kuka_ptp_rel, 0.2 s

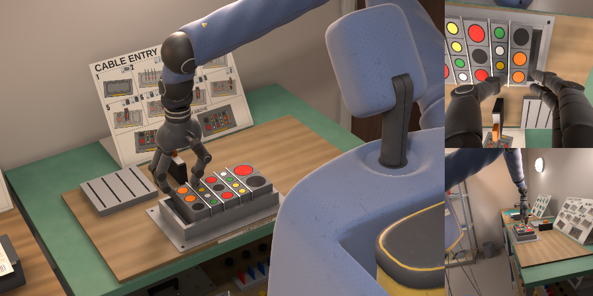R joints 118 10 -113 104 -63 22 90, 696 112 981, 0 5 -100, -7 100 5, 46, tips 0 -35 176, 15 34 178, -15 34 178. Torso joints 618. Camera -682 598 1972, 78 -34 -53, -44 -90 -7

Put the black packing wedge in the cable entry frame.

PTP_REL {A1 0.94, A2 0.24, A3 0.03, A4 -1.92, A5 -0.85, A6 1.81, A7 -2.07}
GRIP(38.2)
SET_thumb({thumb_x 0.0, thumb_y 2.1, thumb_z 0.1})
SET_index({index_x 0.0, index_y -1.7, index_z 0.0})
SET_middle({middle_x 0.0, middle_y -2.7, middle_z 0.0})
